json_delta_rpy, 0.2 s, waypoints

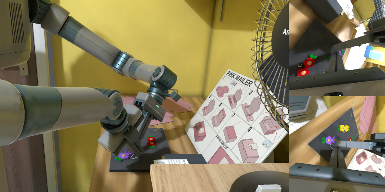R 567 -42 44, 21 61 -76, 43 64 63, 2. L 545 -18 40, -29 -57 -77, -44 -64 63, 2. Base. Camera 677 -667 416, -15 94 -30, 98 17 5

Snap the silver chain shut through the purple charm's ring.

{"right": {"position": {"x": -3.6, "y": 1.1, "z": -0.6}, "rotation": {"roll": -2.1, "pitch": -4.7, "yaw": 0.1}, "grip": 0.03}, "left": {"position": {"x": 0.3, "y": 0.1, "z": 0.9}, "rotation": {"roll": 1.8, "pitch": 4.5, "yaw": 0.0}, "grip": 0.00}, "base": {"forward": 0.0, "left": 0.2, "turn_left": 0.0}}
